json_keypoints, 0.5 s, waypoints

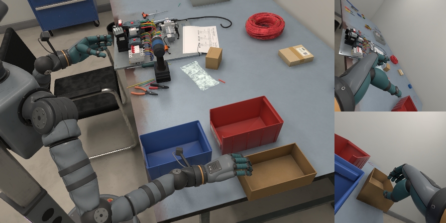R 327 -604 108, 49 -50 -71, 50 -50 71, 39, tips 15 20 124, 21 73 126, 4 73 125, -12 74 122, -28 76 109. L 421 -33 378, 51 -85 -12, -86 -51 3, 96, tips 15 12 123, 21 -106 124, 4 -106 125, -13 -107 122, -28 -104 102. Camera -152 -715 906, 54 42 -73, 52 -85 -11
{"right": {"points": [267.6, -543.4, 193.0, 312.1, -589.1, 87.2, 341.6, -618.6, 128.7], "thumb": [14.9, 19.5, 124.4], "index": [21.2, 73.4, 125.6], "middle": [4.3, 73.4, 124.9], "ring": [-12.3, 74.0, 121.6], "little": [-27.8, 76.0, 108.9]}, "left": {"points": [360.3, 69.8, 391.9, 371.2, -62.5, 379.3, 470.8, -3.1, 376.0], "thumb": [15.0, 12.0, 123.1], "index": [21.1, -105.6, 124.2], "middle": [4.0, -106.2, 125.3], "ring": [-12.6, -106.9, 121.5], "little": [-28.1, -104.4, 102.2]}}

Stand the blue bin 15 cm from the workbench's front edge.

{"right": {"points": [237.8, -492.3, 273.1, 288.4, -540.1, 171.0, 332.6, -541.2, 210.6], "thumb": [14.8, 19.4, 124.1], "index": [21.2, 73.8, 125.6], "middle": [4.4, 72.6, 125.1], "little": [-27.9, 76.6, 108.8]}, "left": {"points": [360.3, 69.7, 391.9, 371.1, -62.5, 379.4, 470.7, -3.2, 376.2]}}
